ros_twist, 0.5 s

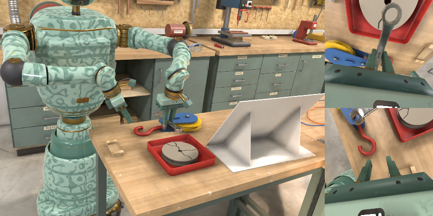R 471 83 101, 12 47 -87, 97 -25 0, 40. L 570 210 107, -18 4 -98, -11 -99 -2, 17. Base. Camera 1438 -412 622, -76 52 -40, 53 84 8

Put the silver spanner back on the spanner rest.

right_twist: {linear: {x: -0.017, y: -0.271, z: 0.011}, angular: {x: -0.33, y: 0.13, z: -0.19}}
right_gripper: {position: 0.040}
left_twist: {linear: {x: -0.027, y: -0.133, z: 0.000}, angular: {x: -0.02, y: 0.04, z: 0.01}}
left_gripper: {position: 0.000}
cmd_vel: {linear: {x: 0.000, y: 0.000}, angular: {z: 0.000}}
